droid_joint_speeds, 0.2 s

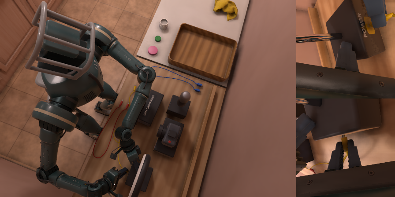R joints -6 45 21 117 -97 87 21, 396 -321 46, 38 57 -73, 0 -79 -62, 11. L joints 82 -14 -95 79 -142 56 -25, 453 -282 90, 55 -56 -62, -44 44 -78, 0. Torso joints 309. Base. Camera 450 -290 1171, -6 32 -94, 94 34 5

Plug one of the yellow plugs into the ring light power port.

[0.05, 0.01, -0.05, -0.04, -0.01, -0.01, 0.00, 1.00, 0.02, 0.00, 0.02, 0.02, 0.01, 0.02, 0.00, 1.00, 0.000, 0.000, 0.000, 0.00]
